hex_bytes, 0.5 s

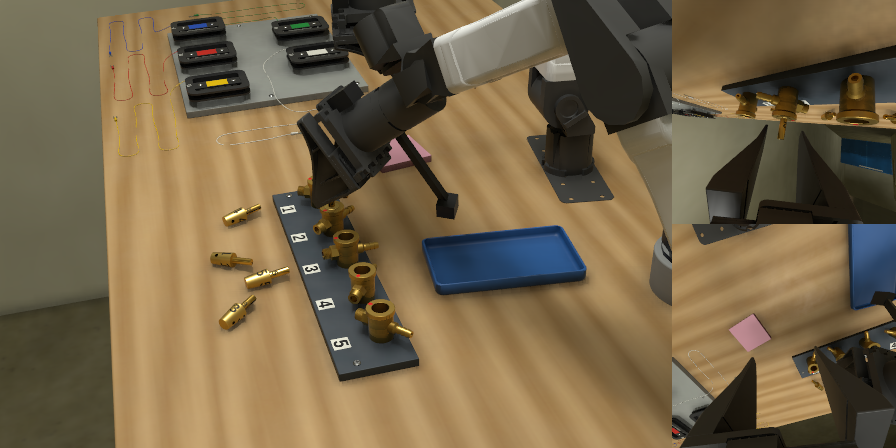R 68 434 1090, 0 100 -1, 3 -1 -100, 75. L -38 530 961, -71 60 36, -45 0 -89, 41. Camera 1398, -3 51 86, 100 6 0

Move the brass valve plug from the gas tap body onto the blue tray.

8008008008008008000008258078348097B9838916
